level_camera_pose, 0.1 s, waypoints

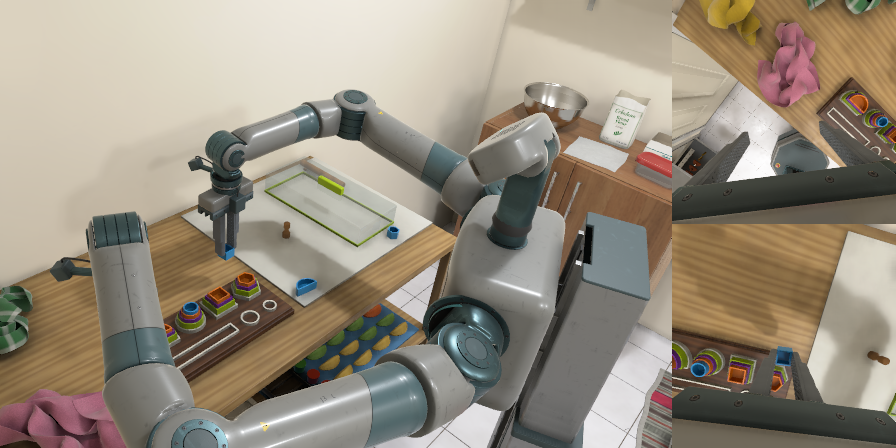R -161 916 1163, 0 100 1, 59 -1 80, 27. L -239 797 679, 1 100 0, -13 0 99, 128. Base. Camera 1023, 6 58 81, 99 -11 0
R460729541500600501559499580027 L440699420501600500487500599128 B500500500

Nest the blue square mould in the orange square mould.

R460729518500600501559500581000
